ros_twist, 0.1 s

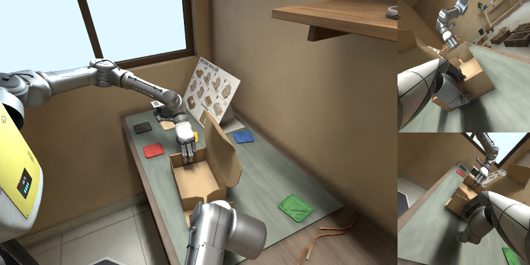R 528 -214 73, 2 14 -99, 14 98 14, 44, tips 14 21 134, 26 81 135, 7 81 135, -11 44 72. L 583 139 52, -4 -25 -97, 7 97 -25, 22, tips 15 -32 134, 26 -70 135, 7 -70 135, -11 -43 70. Base. Camera 362 -557 690, 31 76 -58, 91 -42 -6

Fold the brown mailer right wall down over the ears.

right_twist: {linear: {x: -0.001, y: 0.000, z: -0.008}, angular: {x: 0.00, y: 0.00, z: 0.00}}
right_gripper: {position: 0.043}
right_thumb: {thumb_x: 0.000, thumb_y: 0.000, thumb_z: 0.000}
right_index: {index_x: 0.000, index_y: 0.000, index_z: 0.000}
right_middle: {middle_x: 0.000, middle_y: 0.000, middle_z: 0.000}
right_ring: {ring_x: 0.000, ring_y: 0.000, ring_z: 0.000}
left_twist: {linear: {x: 0.000, y: 0.000, z: 0.000}, angular: {x: 0.00, y: 0.00, z: 0.00}}
left_gripper: {position: 0.022}
left_thumb: {thumb_x: 0.000, thumb_y: 0.000, thumb_z: 0.000}
left_index: {index_x: 0.000, index_y: 0.000, index_z: 0.000}
left_middle: {middle_x: 0.000, middle_y: 0.000, middle_z: 0.000}
left_ring: {ring_x: 0.000, ring_y: 0.000, ring_z: 0.000}
cmd_vel: {linear: {x: 0.000, y: 0.000}, angular: {z: 0.00}}
